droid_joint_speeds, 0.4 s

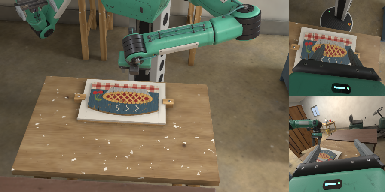R joints 16 28 7 137 -102 65 -12, 496 -180 304, 58 81 -7, 81 -58 -5, 110. L joints 100 49 -105 104 126 -90 73, 475 209 160, -50 -21 -84, -37 93 -1, 74. Torso joints 587. Camera 1503 689 1016, -70 -30 -65, -42 90 4

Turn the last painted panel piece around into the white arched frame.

done
